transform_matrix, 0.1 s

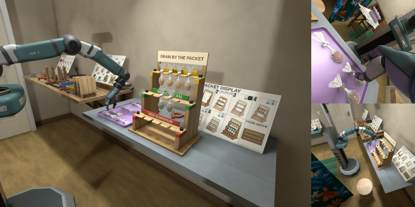R 578 63 77, -6 16 -98, -94 -35 0, 20, tips 15 23 125, 16 71 125, 7 44 74. Base. Camera 260 -880 446, 56 76 -33, 81 -58 4
matrix: 0.345 -0.937 -0.059 0.578 -0.923 -0.350 0.163 0.063 -0.174 -0.002 -0.985 0.077; gripper: 0.020; thumb: 0.015 0.023 0.125; index: 0.016 0.071 0.125; middle: 0.007 0.044 0.074
base: 0.000 0.000 0.000

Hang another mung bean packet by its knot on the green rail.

matrix: 0.346 -0.936 -0.058 0.578 -0.922 -0.351 0.162 0.064 -0.172 -0.003 -0.985 0.066; gripper: 0.017; thumb: 0.015 0.026 0.124; index: 0.016 0.068 0.125; middle: 0.007 0.044 0.073
